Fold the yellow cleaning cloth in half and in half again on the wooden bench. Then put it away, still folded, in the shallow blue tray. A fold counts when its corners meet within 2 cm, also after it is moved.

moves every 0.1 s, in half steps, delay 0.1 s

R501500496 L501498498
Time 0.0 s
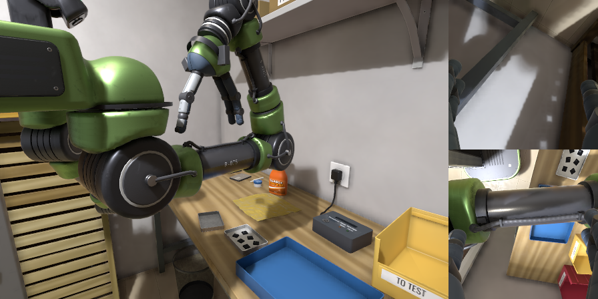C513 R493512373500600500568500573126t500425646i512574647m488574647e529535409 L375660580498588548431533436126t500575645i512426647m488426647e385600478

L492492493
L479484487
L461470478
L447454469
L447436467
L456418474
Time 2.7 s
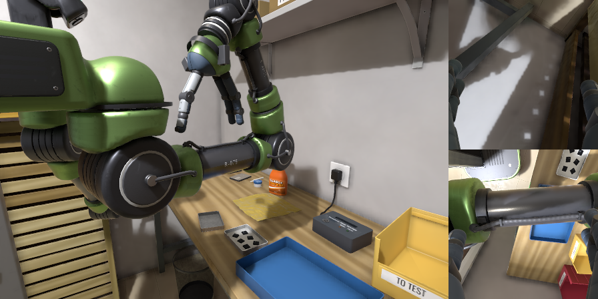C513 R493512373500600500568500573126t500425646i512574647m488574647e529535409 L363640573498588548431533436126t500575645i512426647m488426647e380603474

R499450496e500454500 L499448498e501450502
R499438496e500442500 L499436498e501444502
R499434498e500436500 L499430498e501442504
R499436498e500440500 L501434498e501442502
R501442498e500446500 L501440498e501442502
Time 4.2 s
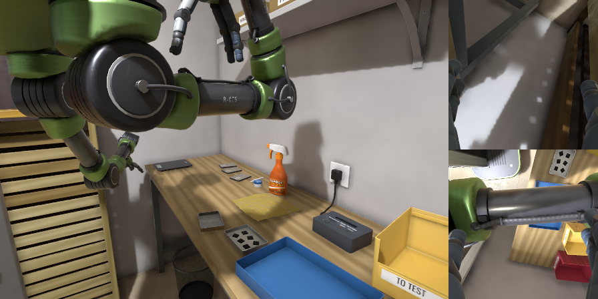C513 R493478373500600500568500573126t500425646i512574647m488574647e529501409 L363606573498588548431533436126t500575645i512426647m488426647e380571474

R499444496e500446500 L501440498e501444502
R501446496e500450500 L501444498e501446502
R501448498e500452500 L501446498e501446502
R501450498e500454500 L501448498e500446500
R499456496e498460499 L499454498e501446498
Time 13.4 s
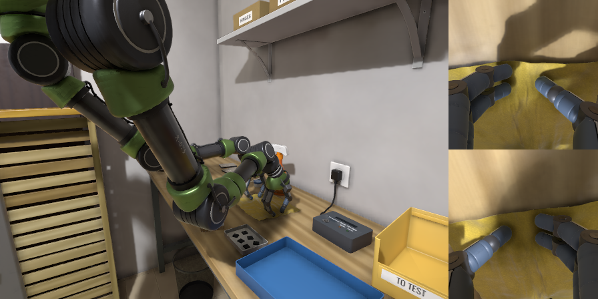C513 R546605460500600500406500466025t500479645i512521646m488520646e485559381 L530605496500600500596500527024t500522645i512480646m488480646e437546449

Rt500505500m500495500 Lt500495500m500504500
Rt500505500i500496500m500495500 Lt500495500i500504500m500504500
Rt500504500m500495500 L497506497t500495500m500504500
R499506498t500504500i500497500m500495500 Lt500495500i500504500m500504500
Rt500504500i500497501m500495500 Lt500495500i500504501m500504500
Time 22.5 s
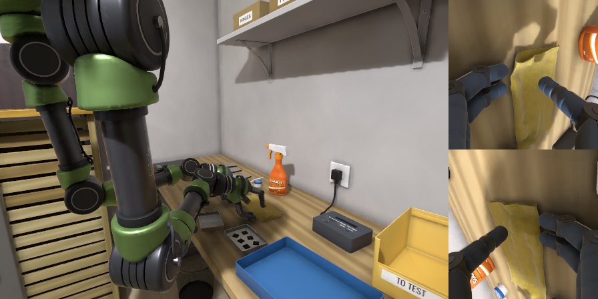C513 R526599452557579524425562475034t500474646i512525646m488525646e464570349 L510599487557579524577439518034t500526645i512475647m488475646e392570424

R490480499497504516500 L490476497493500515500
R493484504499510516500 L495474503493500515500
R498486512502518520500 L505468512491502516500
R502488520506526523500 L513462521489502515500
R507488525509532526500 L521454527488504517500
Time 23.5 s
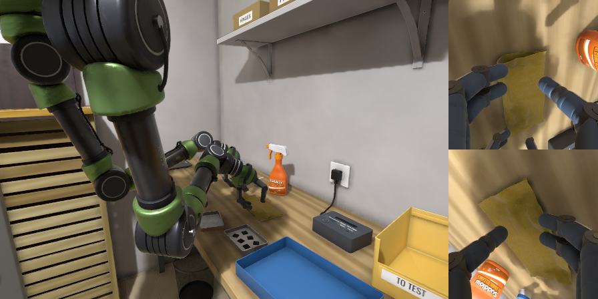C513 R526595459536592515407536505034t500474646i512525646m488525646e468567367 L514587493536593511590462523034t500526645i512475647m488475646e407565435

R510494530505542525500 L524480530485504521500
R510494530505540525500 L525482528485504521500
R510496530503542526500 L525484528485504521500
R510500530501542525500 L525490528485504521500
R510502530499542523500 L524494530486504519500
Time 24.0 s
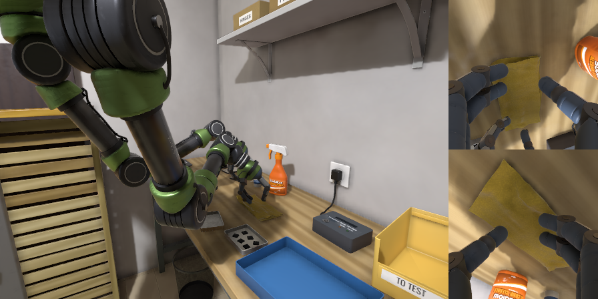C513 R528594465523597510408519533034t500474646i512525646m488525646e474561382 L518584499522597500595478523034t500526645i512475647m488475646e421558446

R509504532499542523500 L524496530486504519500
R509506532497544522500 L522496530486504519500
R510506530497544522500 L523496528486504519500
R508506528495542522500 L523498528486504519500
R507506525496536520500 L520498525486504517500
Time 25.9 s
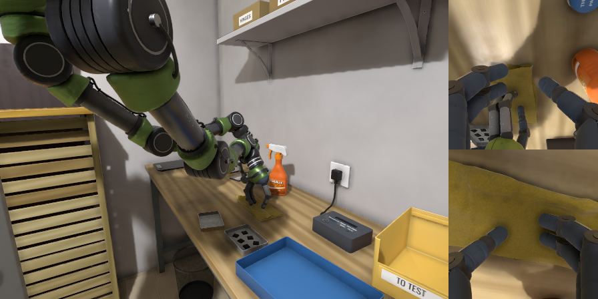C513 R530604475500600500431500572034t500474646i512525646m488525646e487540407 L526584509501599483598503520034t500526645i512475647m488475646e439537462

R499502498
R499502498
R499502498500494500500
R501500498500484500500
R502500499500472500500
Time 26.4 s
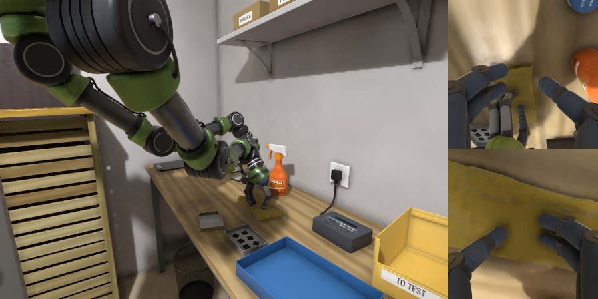C513 R530605475500600500431500572034t500474646i512525646m488525646e487540407 L526584509501599483598502520034t500526645i512475647m488475646e439537462

R502502499500462500500
R502502499500456500500
R502500499501454498500
R502500499502452501500m500500501
R502502499502452501500
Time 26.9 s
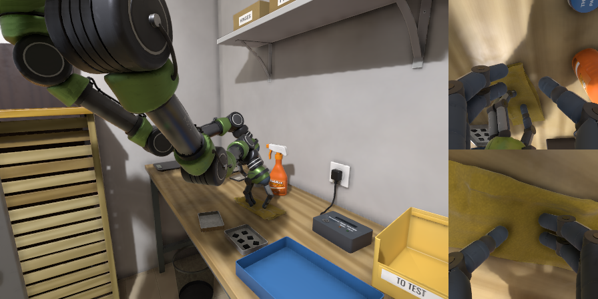C513 R531605475500600500415500553034t500474645i512525646m488525646e485544404 L526584509501599483598502520034t500526645i512475647m488475646e439537462

R504502499500452500500
R504502499501452498500
R504502499501452498500
R502502499500452500500
R502502499500452500500
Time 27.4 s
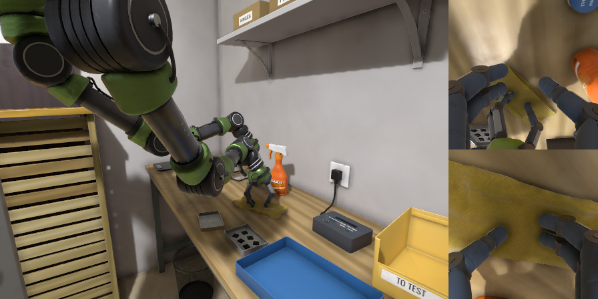C513 R532605476500600500403500523034t500474646i512525646m488525647e484549398 L526584509501599483598503520034t500526645i512475647m488475646e440537462

R502502499500452500500m500501500
R503502497500452500500
R501502496500452500500
R501502496500452500500m500501500
R499502498500452500500m500501500
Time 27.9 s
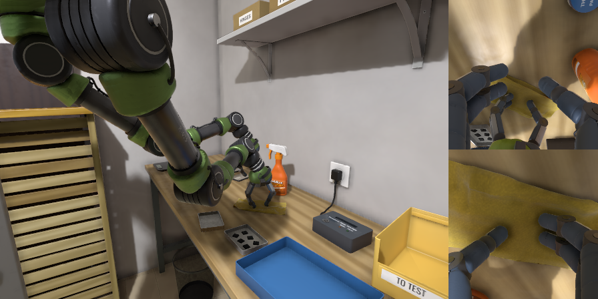C513 R533605476500600500401500490034t500474645i512525646m488525647e483553393 L526584509501599483598502520034t500526645i512475647m488475646e440537462

R499502498500452500500t500499500
R499502496500450500500i500500501
R499500496500454500500
R501502496500458500500
R501502498500468500500
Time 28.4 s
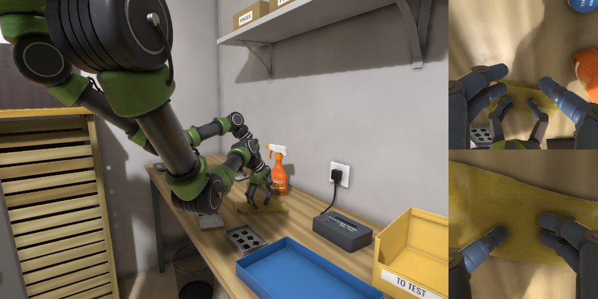C513 R533605476500600500410500457034t500474645i512525647m488525646e482556389 L526584509501599483598503520034t500526645i512475647m488475646e440537462

R501502498502480501500
hold
hold
R499502498500498500500
hold
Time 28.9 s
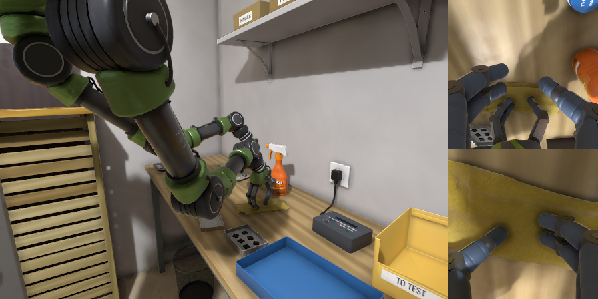C513 R533605476500600500417500445034t500474645i512525647m488525646e483557387 L526584509501599483598503520034t500526645i512475647m488475646e440537462

Ri500501500
R499500498
R499488496500502500500 L499498498
R500474494502506501500 L500498494
R503450484507518504500 L502498480
R504432474512532508500 L505498462
R507422464515544511500t500501500 L509498442499500502500
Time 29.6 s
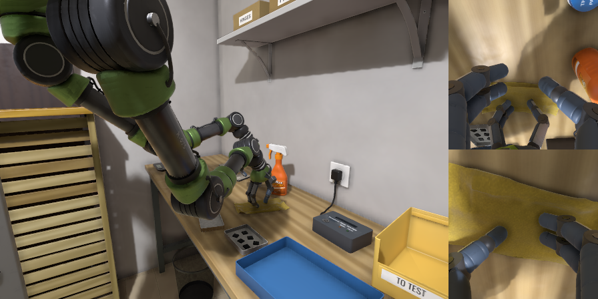C513 R533602475499600501415500447035t500473645i512525647m488525646e483557387 L526584508501599483598502520034t500526645i512475647m488475646e439537461

R507422458517550512500 L515498425
R508432459515546511500 L518498414
R508446461514540509500 L519498412
R506462468510530507500 L514500421
R503474476506522506500 L511498438
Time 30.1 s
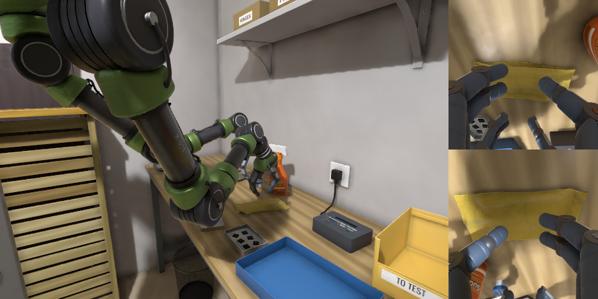C513 R534587468494599514403498476034t500474645i512525647m488525646e483559383 L529584494500599483598503520034t500526645i512475647m488475646e439542454

R500484487 L505500462
R500492494501506502500 L501498482
hold
hold
hold
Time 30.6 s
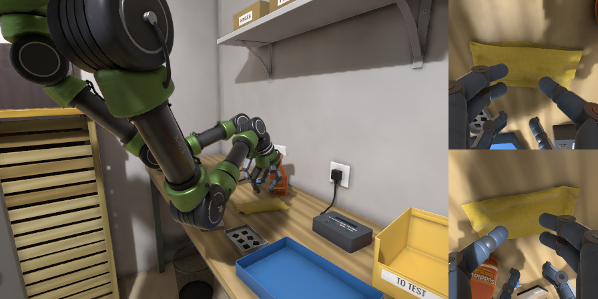C513 R535584465493598518401496485034t500474645i512525647m488525646e483560381 L531584486500599483598503520034t500526645i512475647m488475646e439544450

R497514503 L499514496
R495530509 L501532490
R495556515 L502558486
R494570519501500498500 L505574483
R495574517 L505578485
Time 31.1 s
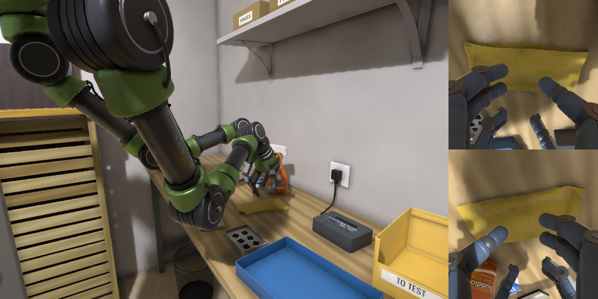C513 R535590467493598518401495485034t500474645i512525647m488525646e483560381 L531589485500599483598504520034t500526645i512475647m488475646e439545449

R494568513 L504570489
R496558505 L500558494
R498546501 L497546497
R498530499 L497530497
hold
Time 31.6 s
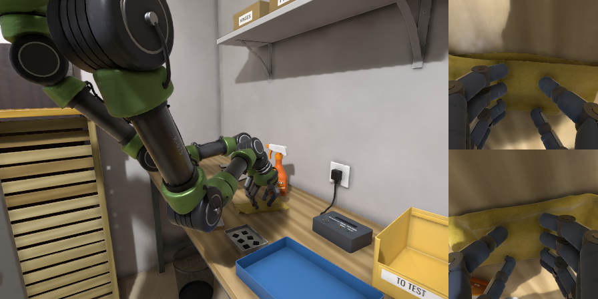C513 R534603469493598518401496485034t500474645i512525647m488525646e482561380 L532603483500599483598504520034t500526645i512475647m488475646e438546448

hold
hold
L498498499
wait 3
R498502499 L498502499
R498504499 L498504499
R498506499 L498508499
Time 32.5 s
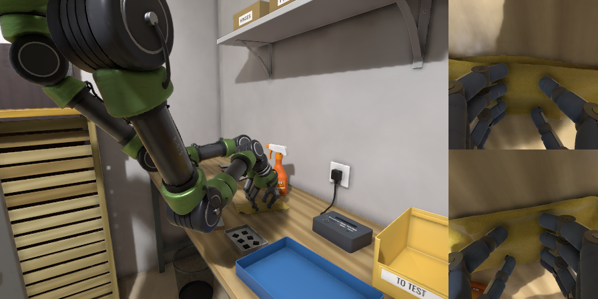C513 R534604469494598518401496485034t500474645i512525647m488525646e481561380 L532604483500599483598503520034t500526645i512475647m488475646e438546448

R499506498 L499508498
R499506498 L499510498
R499508498i500499500
Rt500499500 L498508499498500499500
Li500500501
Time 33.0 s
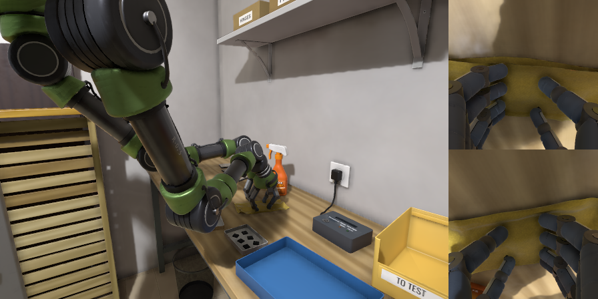C513 R534605469494598518401497485034t500474645i512525647m488525646e481561380 L532605483500599483598503520034t500526645i512475646m488475646e438546448

hold
hold
Rt500503500i500496500m500496500 Lt500497500i500503501m500503500
R500506500t500504500i500495500m500495500 Lt500496500i500504500m500504500
L499506498t500496500
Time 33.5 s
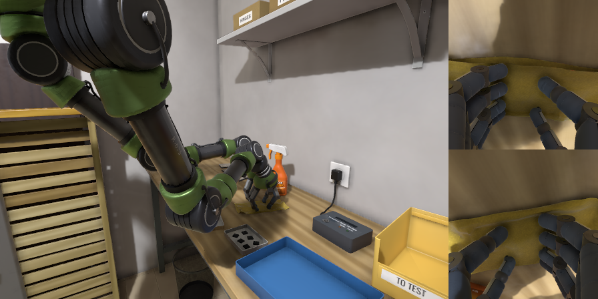C513 R534605469494598518401496485032t500475645i512524646m488524647e481561380 L532605483500598483598503520032t500524645i512475646m488476646e438545448

Rt500504500i500496500m500495500 Lt500496500i500499500m500504500
Rt500504500i500496500m500495500 Lt500496500m500504500
Rt500504500i500496500m500495500 L497506497t500496501m500504501
Rt500504500m500495500 Lt500496500m500504500
Rt500504500i500496500m500495500 Lt500495500i500498501m500505500
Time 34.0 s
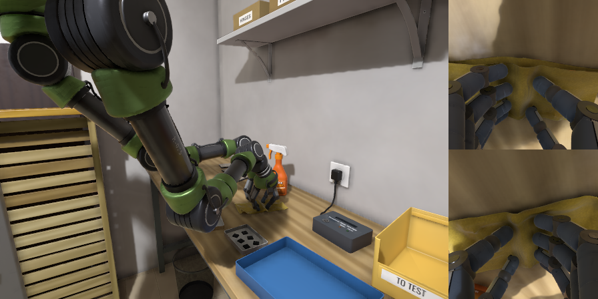C513 R534605469494598518401496485020t500481645i512520646m488517647e482561380 L532605483500598483598503520024t500519646i512475646m488482647e439545448

R499506498t500504501m500495500 L497508497t500495500m500505500
Rt500503501i500497501m500495500 L497508497t500495500m500505500
Rt500504501i500502501m500495500 Lt500495500m500505500
Rt500505500m500495500 Lt500495500m500505500
Rt500505500m500495500 Lt500495500m500506500
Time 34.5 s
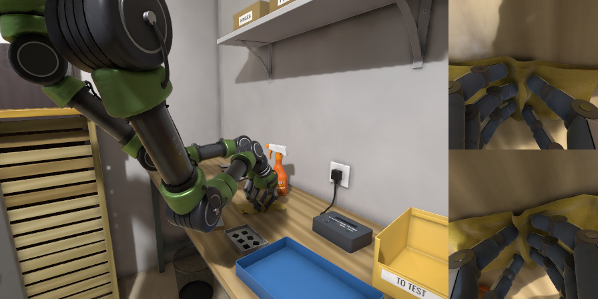C513 R534605469494598518401497485010t500486646i512518646m488510647e482561380 L532605483501598483598503520014t500512645i512475646m488488647e438546448

Rt500505500m500494500 Lt500495500m500506500
Rt500505500m500493499 Lt500495500m500507499
Rt500505500m500492499 Lt500494500m500508499
Rt500502499i500499500m500496498 Lt500498499i500499501m500505498
Rt500506497i500496499m500493496 Lt500494497i500503500m500509496
Rt500509495i500493498m500490495 Lt500491495i500506499m500512494
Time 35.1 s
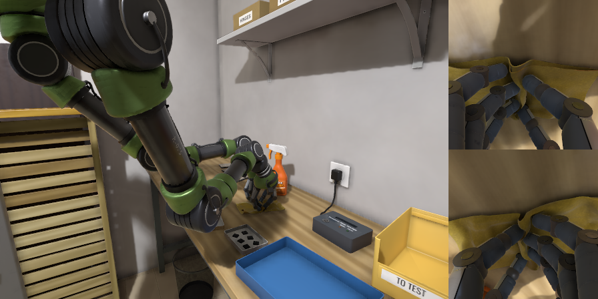C513 R534605469494598518401497485003t500492646i512518646m488506648e482561380 L532605483501598483598503520009t500508646i512475646m488489649e438546448

Rt500510495i500493498m500489495 Lt500489495i500507499m500514494
R499506498i500495499
R499506498t500509496
R499508498
hold
L496508499
R498508499
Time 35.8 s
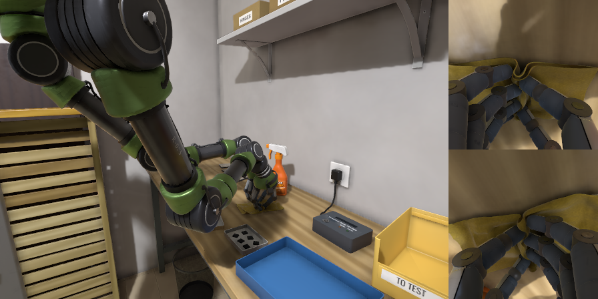C513 R534605469494598518401497485000t500493644i512512645m488506647e481561380 L532605483500598483598503520001t500504644i512480645m488492647e438546448

L499508498
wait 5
R499490498 L497490497
R499472498499502502500 L496472499
R500444500 L498444499501500498500
R500420500501502498500 L500420500502500494500t500495499i500499501m500509497
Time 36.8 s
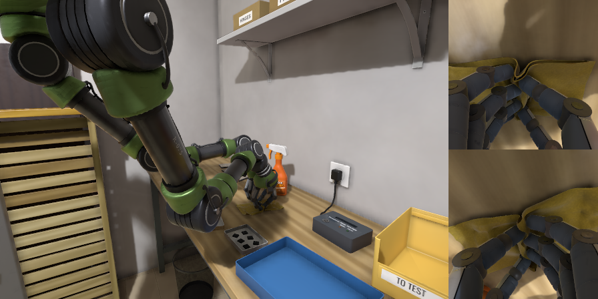C513 R534603469493598518401496486000t500493644i512512645m488506647e482561380 L532603483500598482598504520000t500504644i512481645m488492648e438546448

R502414499502500486500 L502416499505500485500t500498500i500497501m500507498
R509424499504500474500 L508424500506500475500
R515446500507500464500 L514444502507500464500t500497499i500499500m500508497
R520464504508500459500 L518462503508500459500
R520478504509500457500 L520476504510500455500t500496498i500501500m500509497
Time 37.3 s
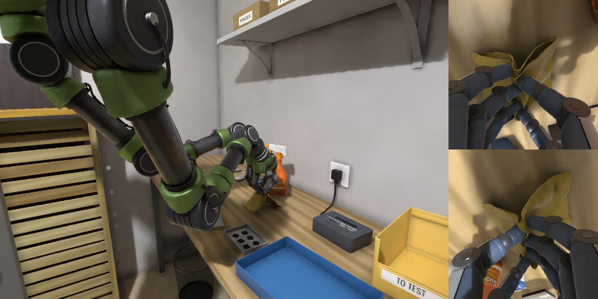C513 R536589470507598520401510486000t500493644i512512645m488506647e481560381 L534589483515598486597488520002t500504645i512479646m488492648e435549447

R522482505510500455500 L520482504510500453500m500508497
R520482504510500453500 L520482502510500453500
R520482504510500453500 L520484502510500455500
R516484503510500459500 L518484503508500459500m500509497
R514488502508500467500 L513488504508498467500m500508497
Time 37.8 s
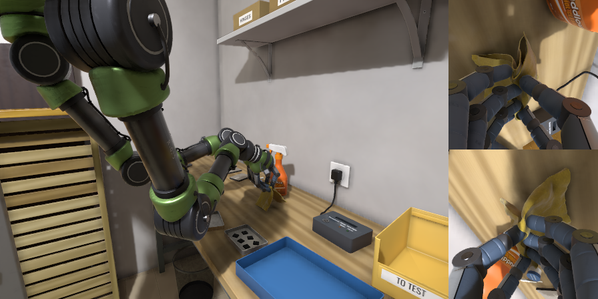C513 R542585471537589526410541488000t500494644i512512645m488506647e476563376 L539585484545589492589457518001t500504645i512480646m488492648e425556443

R508492500505500478500 L508492502505498478500
R504496501
hold
L498498499501500498500
hold
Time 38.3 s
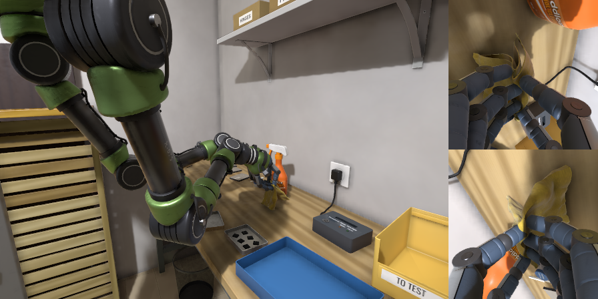C513 R543583471547583529415552489000t500494644i512512645m488506647e474564374 L541583485555583495582446517001t500505645i512480646m488492648e422559441

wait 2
R499490498 L501490498
R499480498 L501482498
R499472498 L501472498
R499470498 L499470498
R499476498 L499476498
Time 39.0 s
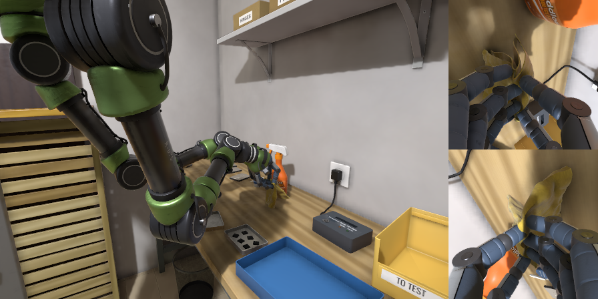C513 R544581471548583529415552489000t500494644i512512645m488506647e474564374 L541581485556583495582446517001t500505645i512480646m488493648e422558441

hold
L498494499
hold
hold
hold
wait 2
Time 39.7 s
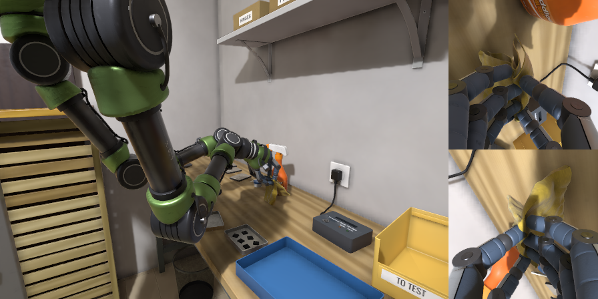C513 R544578471547583529415552489000t500494644i512512645m488506647e474564375 L541578485556583495582446517001t500505645i512480646m488492648e422558442

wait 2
R498510499503498490500 L499510498502502492500
R494522498505498483500 L495522496503502482500
R485534493506498475500 L483534493505502476500
R472534489506498475500 L472534487506500475500
R461530484505500476500 L462530482504500480500
R455526478505500485500 L456524478505500485500
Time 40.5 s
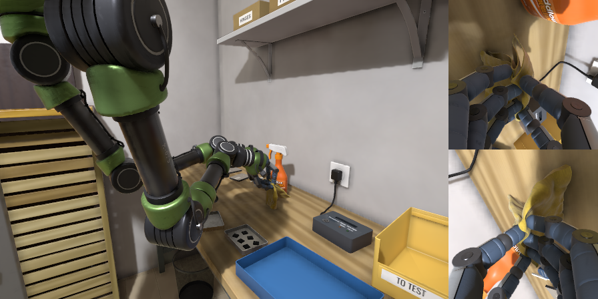C513 R542583471556577531422561490000t500494644i512512645m488506647e471566370 L540583484564577496576437515001t500505645i512480646m488493648e417561439

R454522473503500490500 L455522476503500490500
R456522472 L456520472
R460520473 L460520473
R468516475 L466516475
R478510483 L476510482
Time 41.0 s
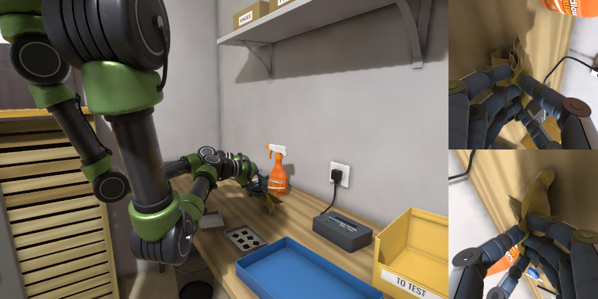C513 R534588466562572533426567491000t500494644i512512645m488506647e467568362 L531588479569572497572432514001t500505645i512480646m488493648e407566433

R488504490
hold
hold
hold
R500488500498500508500 L500488500497500510500
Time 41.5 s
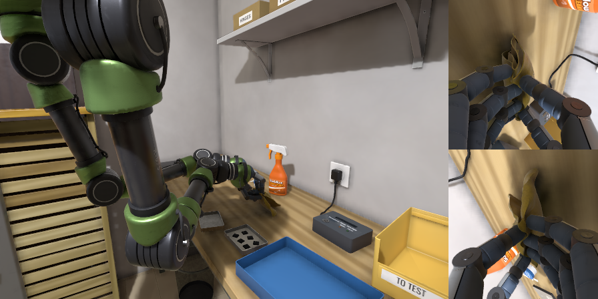C513 R531589464561572533426567491000t500494644i512512645m488506647e466569360 L528589477569572497572432514001t500505645i512480646m488493648e404567431

R500474500497500518500 L502474501494500519500
R504460501493500529500 L506460502493500529500
R503456503493500538500 L505456504493498538500
R499462504491500543500 L501462504491498543500
R496476505492500541500 L496476507492498541500
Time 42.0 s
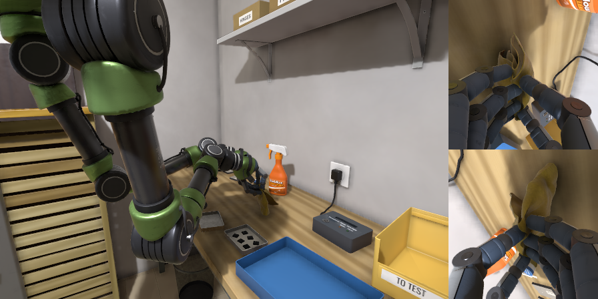C513 R531584465549582530417554489000t500494644i512512645m488506647e468568364 L529584478557582494582445516001t500505645i512480646m488492648e409565434

R504498507494500525500 L503498509
R519518512498500506500 L519518512498500506500
R534530512503500484500 L534530512503500484500
R545530512507500469500 L545530512507500469500
R543526509507500464500 L541526510509500463500
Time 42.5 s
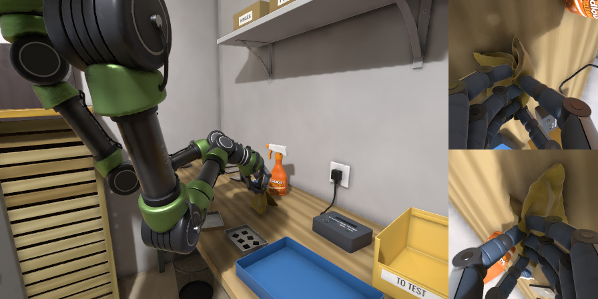C513 R534585467541587528412546488000t500494644i512512645m488506647e471566369 L532585480549587492587453518001t500505645i512480646m488492648e417562438

R536520507508498467500 L535520509508498467500
R522512505505498476500 L521512506505498476500
L511506504
hold
hold
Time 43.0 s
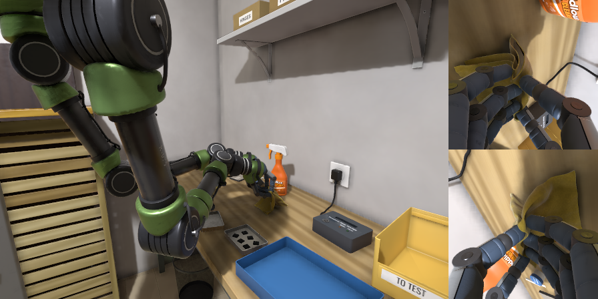C513 R540589468556577531421561489000t500494644i512512645m488506647e470567367 L539589482563577496577438516001t500505645i512480646m488493648e415562437

hold
hold
R489508496499502502500 L487508496
R477518493499502504500 L475518492499500504500
R467530492498502512500 L463530491498500512500
R463534491496500520500 L461534490496500520500
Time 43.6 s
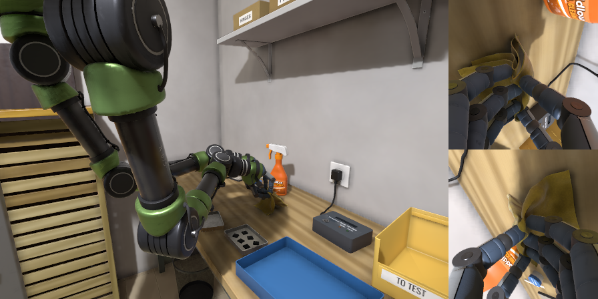C513 R539590468555578531421560490000t500494644i512512645m488506647e470567367 L537591481563578496577439516001t500505645i512480646m488493648e414563437

R467536492495500530500 L465536491495502530500
R473536492493500538500 L471536491493502538500
R481532494491500543500 L481530494491500543500
R487528496490500545500 L487528496490500545500
R490522497490500545500 L492522500490500545500m500508496
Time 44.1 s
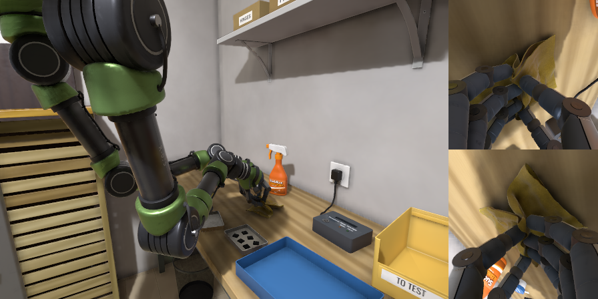C513 R533598466536589527409540488000t500494644i512512645m488506647e470567367 L530598479544590492589458518001t500505645i512480646m488492648e415563437

R493520496488500545500 L494520498490500545500
R496518499490500545500 L496518499490500545500
R498516499491500543500 L499516498491500543500
R500514500492500539500 L498512499492500541500t500496499m500508497
R501510498491500535500 L498510499493500536500
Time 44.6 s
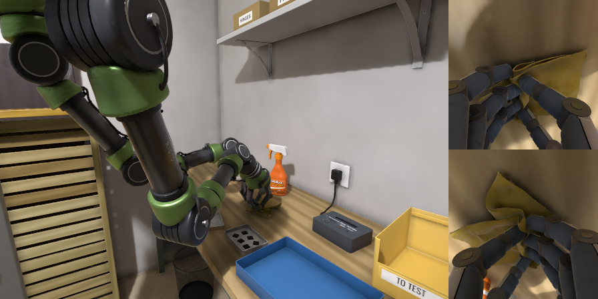C513 R531603466506598521401509486000t500494644i512512645m488506647e475564373 L529603479514598485597489520001t500504645i512480646m488492648e426556442

R501506498495500524500 L498504499495500524500
R499502498 L498502499498500512500
hold
hold
hold
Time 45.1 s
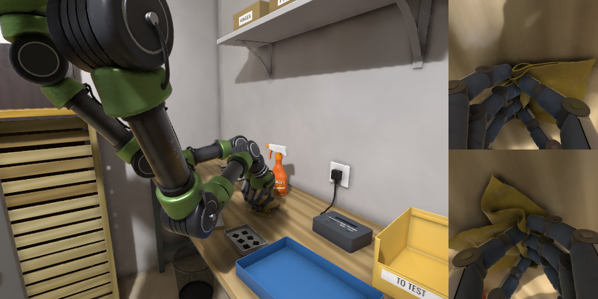C513 R531604466493598518401496486000t500494644i512512645m488506647e479562377 L528604479501599483598503520001t500504645i512480646m488492649e434550445

hold
hold
hold
R501502498
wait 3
R498486499499500498500 L498486499501500496500
R498470499500500492500 L500470500502500492500
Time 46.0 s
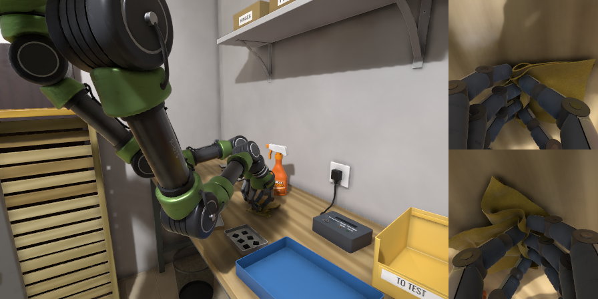C513 R531604466494598518401496486000t500494644i512512645m488506647e479562377 L528604479501599483598503520001t500504645i512480646m488492649e434550445

R498448499502500488500 L500448500502498486500
R498434499503498482500 L501434498503498482500
R496424499505498478500 L497424497505498478500
R492422498506500475500 L492424498505500476500m500509496
R489422496507500471500 L490424497507500471500
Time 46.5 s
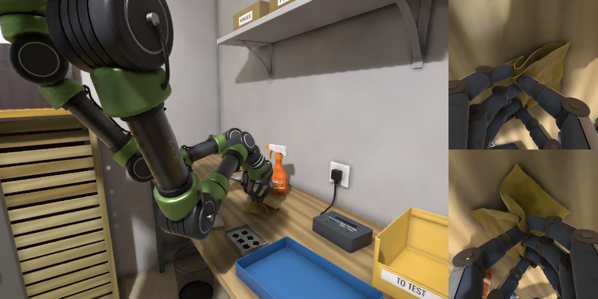C513 R531593466504598520401507485000t500494644i512511645m488506647e478563376 L529593479511598485598492520001t500504645i512480646m488492649e430553444

R489428496508500467500 L490430499508500467500
R498456499509500463500 L498456499507500462500
R510486501508500461500 L508486500508500461500t500496498i500501500
R522514505508500459500 L522512503508502459500
R532524506508500459500 L532524506508500459500
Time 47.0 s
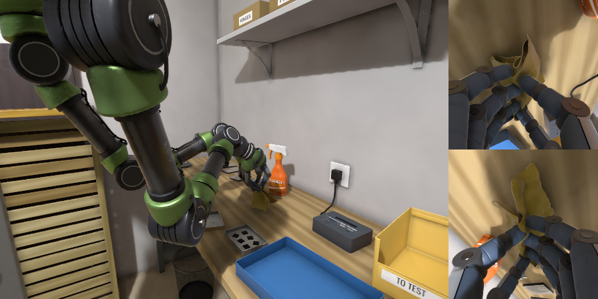C513 R531583466527593525406531487000t500494644i512511645m488506647e473565373 L529583479535593490593467519001t500504645i512480646m488492648e422559440

R538526507509500457500 L538526507509500457500
R538524507508500459500 L538524507508500459500t500495498m500510496
R532520506509500463500 L531520507507500462500m500509496
R525514506507498469500 L525514506507498469500t500496499m500509497
R516508503 L515508505505498478500
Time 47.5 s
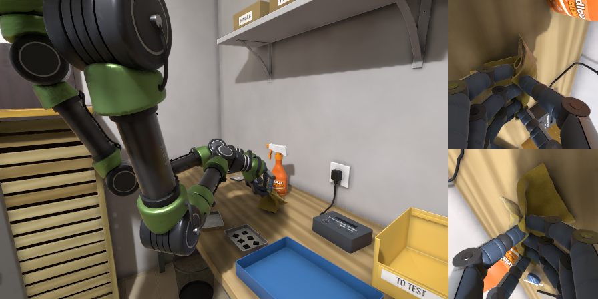C513 R539588468552580530418557489000t500494644i512511645m488506647e471567368 L537588481559580495580442516001t500504645i512480646m488492648e416562438

Lt500496498
R502500499501500496500 Lt500495498
hold
hold
R498498499
